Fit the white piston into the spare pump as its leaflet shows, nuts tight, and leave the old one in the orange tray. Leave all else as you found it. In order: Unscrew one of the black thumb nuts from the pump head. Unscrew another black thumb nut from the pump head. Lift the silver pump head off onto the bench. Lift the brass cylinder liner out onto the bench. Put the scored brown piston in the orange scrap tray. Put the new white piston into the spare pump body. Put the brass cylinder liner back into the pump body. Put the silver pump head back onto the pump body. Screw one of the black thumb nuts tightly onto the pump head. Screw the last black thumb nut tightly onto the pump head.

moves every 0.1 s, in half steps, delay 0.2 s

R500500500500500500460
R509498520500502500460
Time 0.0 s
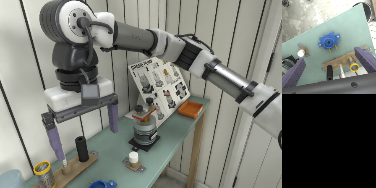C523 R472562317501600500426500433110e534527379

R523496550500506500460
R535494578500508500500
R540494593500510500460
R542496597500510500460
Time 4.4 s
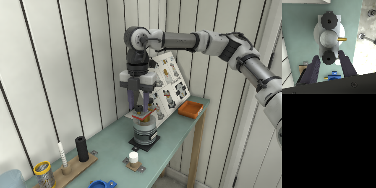C523 R497574375500600501589500455041e582527402

R500500500
R500502500500500500474
hold
hold
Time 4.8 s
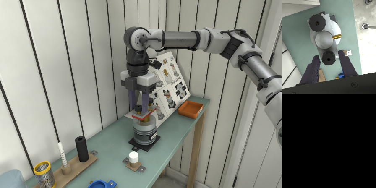C523 R497574375500600501580500440041e583524401

hold
hold
hold
R502500500498492500500
R500500500498454500500
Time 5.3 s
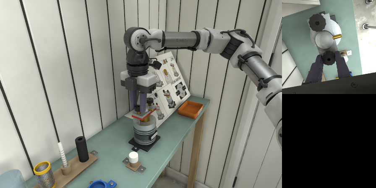C523 R497574375500600501580501439027e583524401

R500500500500414500500
R500498500500396498500e487542516
R500498500500392498500
R500498500500390498500
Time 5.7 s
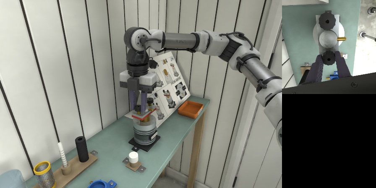C523 R497574375500600500595500469027e582528403

R500498500500392500500
R500498500500392500500e500506502
R500498500502392498500
R500498500502392498500e502492498
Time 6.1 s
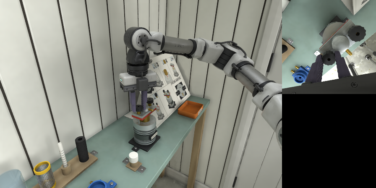C523 R497574375500600500588500547027e580536405

R500498500500390500500e500494498
R500498500500390500500e502494498
R500498500502392498500e498494498
R500498500502392498500e496500499
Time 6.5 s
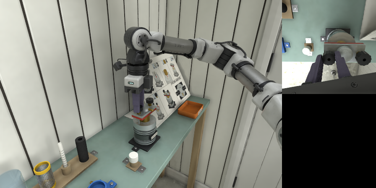C523 R497574375500600500526500597027e580536405

R500498498502392500500e500496498
R500498498500392500500
R500498498500390500500e500494498
R500498498502390500500e500492498
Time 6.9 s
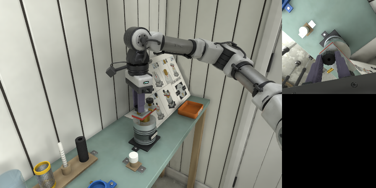C523 R497574375500600500448500585027e580535405

R500498498502392500500e500494498
R500498498500392500500e500500500
R500498498500390500500e498500500
R500498498500390498500e500498500
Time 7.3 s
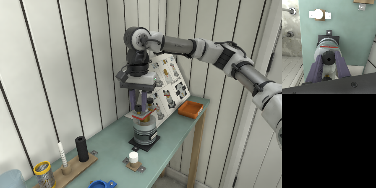C523 R497574375500600500402500521027e580535405

R500498498500392498500e496506501
R500498498500392498500e500494498
R500498498502398498511e500492498
R502498498502436498500
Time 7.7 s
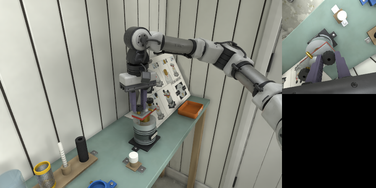C523 R497574375500600500418500443027e580536405

R502498498500476498500
hold
hold
hold
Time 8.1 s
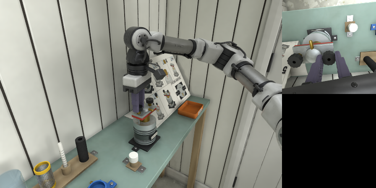C523 R497574375500600500455500411028e580536405

R500502500500508500500
R500502500500546500500
R500500500500586500500
R500500500500606500500
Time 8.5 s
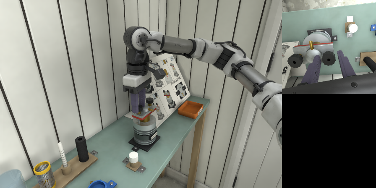C523 R497574374500600500453500412038e579535405

R500500500500608502500
R500500500500608502500
R500500500500608500500e505486495
R500500500500608500500e500498498
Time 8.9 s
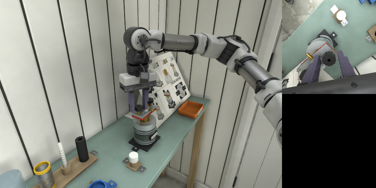C523 R497574375500600500407500464038e582529403

R500500500500608502500e500506502
R500498500500610502500e502500500
R500500500500610500500e500504502
R500500502500608500500e500500500
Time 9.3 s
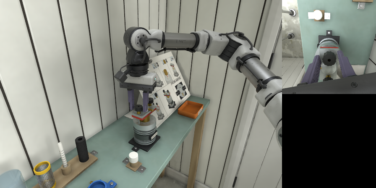C523 R497574375500600500410500543038e582527402

R500500500500608500500e500504502
R500500500500608502500e502498500
R500500500500608502500e500504502
R500500500500608500500
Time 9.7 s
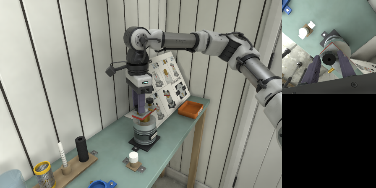C523 R497574375500600500470500595038e582527402

R500500500500608500500e500500500
R500500500500610500500e500498500
R500502500500610502500e500506502
R500500500500608500500e502496498
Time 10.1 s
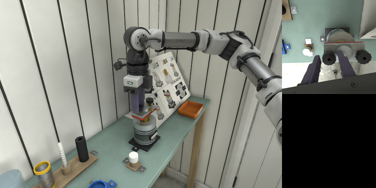C523 R497574375500600501549499587038e582526402

R500500500500608500500e498506502
R500498500500608500500e500498500
R500500500500608502500e500506502
R500500500500608502500e502496498
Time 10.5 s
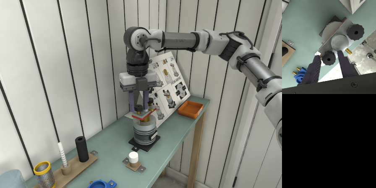C523 R497574375500600501597500524038e582527402

R500502500500602500500
R500500500500564500500
R500498500500522500500
R500500500
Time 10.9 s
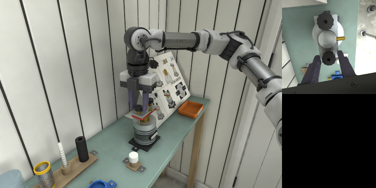C523 R497574375500600501585500448038e583524401

R500500500498500500478
hold
R500500500
hold
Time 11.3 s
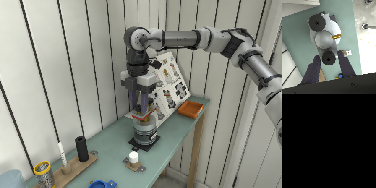C523 R497574375500600500580500439038e583523401

hold
hold
hold
hold
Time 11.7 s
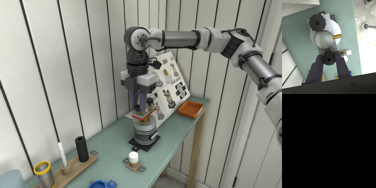C523 R497574375500600500580500439026e583523401

R500500498500454500500
R500500498502408500500
R500500500502392500500e487544516
R500500500500392500500
R500500500500390500500
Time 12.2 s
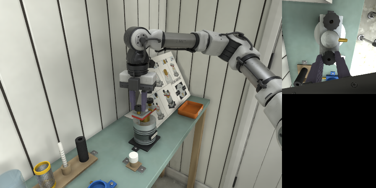C523 R497574375500600500598500478026e582527402

R500498500500390500500
R500498500500392498500e495510503
R500498500502392498500
R500500500502392500500e500494498
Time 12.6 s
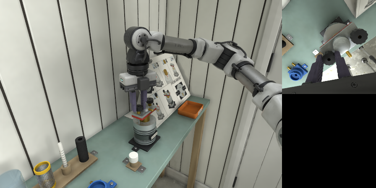C523 R497574375500600500583500556026e580535405

R500500500502390500500e502494498
R500500500502390498500e498500500
R500500500502392498500e498494498
R500498498502392500500
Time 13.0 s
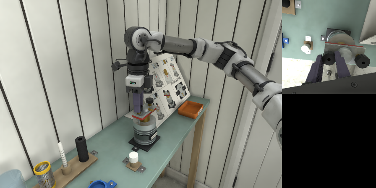C523 R497574375500600500516500599026e580535405

R500500498502392500500e500494498
R500498498502392500500e500494498
R500500498502390500500e500494498
R500500498502390500500e500500500
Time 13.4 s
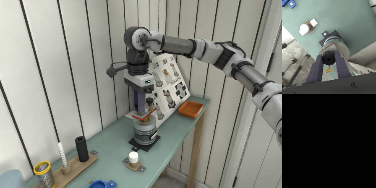C523 R497574375500600500440500580026e580535405

R500500498502392500500e498502500
R500500498500392500500e500494498
R500500498500390500500
R500500498500390498500e500498500
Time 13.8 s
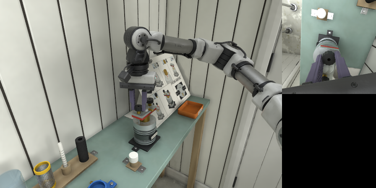C523 R497574375500600500401500511026e580535405

R500500498500392498500e500494498
R500500498502392498500e500494498
R500500498502398498512e498494498
R500500498500436498500
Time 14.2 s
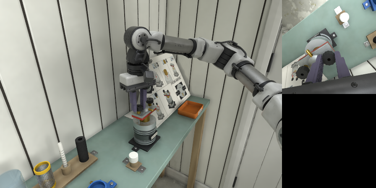C523 R497574375500600500424500435026e580535405

R500500498500476498500
hold
hold
hold
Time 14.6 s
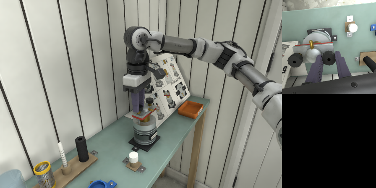C523 R497574375500600500455500411035e580535405

R502500502500508500500
R502500502500546500500
R500500500500588500500
R500500498500606500500
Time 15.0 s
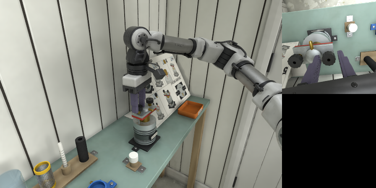C523 R497574375500600500449500414038e580535405

R500500500500608502500
R500500500500608502500e507476491
R500498500500608500500e503490496
R500500500500608500500e500500500
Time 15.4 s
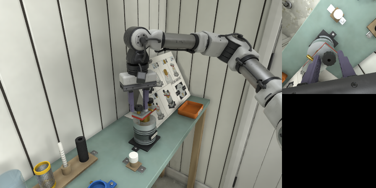C523 R497574375500600500403500474038e582528403

R500500500500608502500e500500500
R500500500500608502500e500504502
R500500500500608500500e500500500
R500500500500608500500e498502500
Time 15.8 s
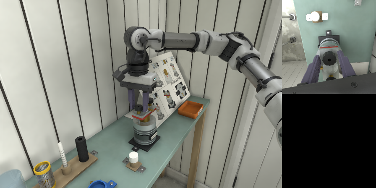C523 R497574375500600500415500552038e582527402

R500500500500610500500e500500500
R500500500500610502500e500504502
R500500500500608502500e502500500
R500500500500608500500e503492496
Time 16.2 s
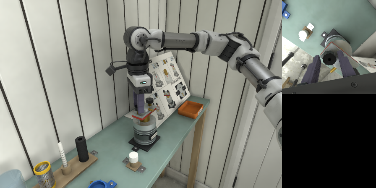C523 R497574375500600500480500598038e582527402

R500500500500608500500e500500500
R500500500500608500500e500498500
R500500500500608500500e500502502
R500500500500608500500e500500500
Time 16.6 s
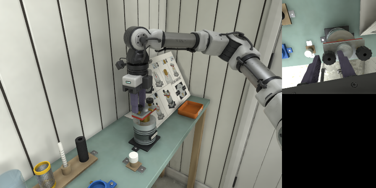C523 R497574375500600500557500582038e582527402

R500500500500608502500e500502500
R500500500500610502500e502498498
R500500500500610500500e498504502
R500500500500608500500
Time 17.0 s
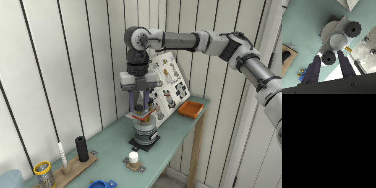C523 R497574375500600500599500515038e582527402

R500500500500600500500e503486494
R500500500500564500500
hold
R500500500
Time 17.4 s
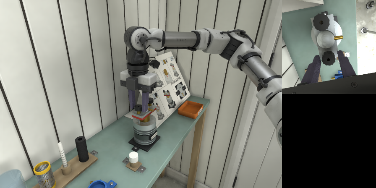C523 R497574375500600501582500443038e583525402

R500500500500500500478
R500500500
hold
hold
hold
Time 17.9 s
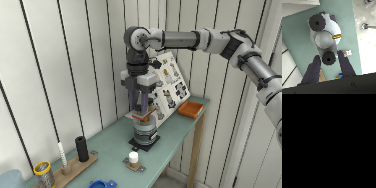C523 R497574375500600501579500439033e583524401

hold
R500500500500492500500
R500500500500454500500
R500500500500414500500e492538515
